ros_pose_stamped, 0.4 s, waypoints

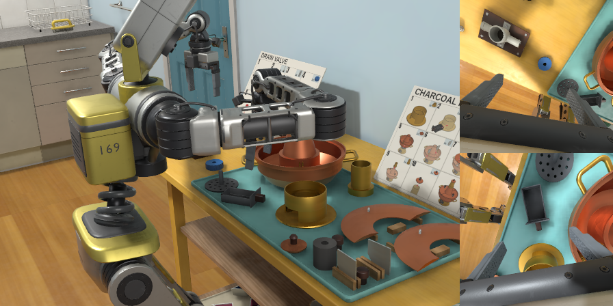R 333 0 147, -10 14 -99, 77 64 1, 110. L 337 370 248, 0 0 -100, 31 -95 0, 110. Base. Camera -314 -1312 712, 37 86 -35, 91 -42 -6
right_pose: {position: {x: 0.3335, y: -0.0003, z: 0.1468}, orientation: {x: -0.423, y: -0.902, z: -0.041, w: 0.073}}
right_gripper: {position: 0.1100}
left_pose: {position: {x: 0.3368, y: 0.3700, z: 0.2480}, orientation: {x: 0.988, y: 0.157, z: 0.001, w: 0.002}}
left_gripper: {position: 0.1100}
base: {forward: 0.0000, left: 0.0000, turn_left: 0.000}

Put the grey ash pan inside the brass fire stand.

right_pose: {position: {x: 0.3365, y: 0.0040, z: 0.1298}, orientation: {x: -0.440, y: -0.898, z: 0.000, w: -0.002}}
left_pose: {position: {x: 0.3368, y: 0.3699, z: 0.2482}, orientation: {x: 0.988, y: 0.157, z: 0.001, w: 0.002}}
